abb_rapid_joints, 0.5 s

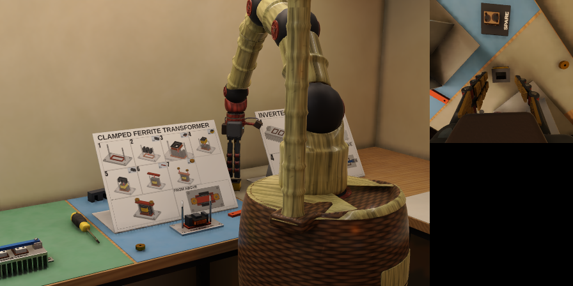R joints 38 37 28 72 0 42 -67, 564 -413 872, 1 0 -100, 48 -87 1, 67. Torso joints 266. Base. Camera -587 1155 1420, 60 -76 -23, -78 -62 0
MoveAbsJ [37.8,37.4,28.1,72.0,0.2,41.8,-67.0], vmax, fine, tool0;
g_MoveTo 67.5;
Set_torso [265.9];
Set_base [0.0,0.0,0.0];

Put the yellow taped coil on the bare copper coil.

MoveAbsJ [37.8,40.5,29.1,70.7,0.5,38.9,-67.2], vmax, fine, tool0;
